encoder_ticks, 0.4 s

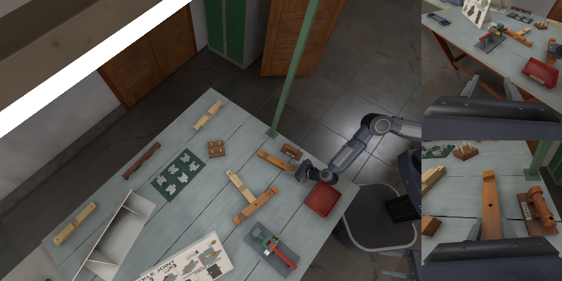R joints 13 77 31 66 58 -64 110, 724 -240 24, 59 -51 -63, -66 -75 0, 40. L joints 68 33 65 128 36 -20 93, 508 246 180, 79 -22 -57, -26 -97 0, 56. Torso joints 573. Base. Camera 1103 157 1251, 3 -46 -89, -99 11 -8
2191,2919,2403,2795,2713,1318,3297,40,2827,2426,2783,3503,2454,1817,3104,56,573,0,0,2048

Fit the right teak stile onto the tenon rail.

2190,2905,2408,2801,2722,1313,3288,30,2827,2426,2784,3504,2453,1817,3104,56,573,0,0,2048
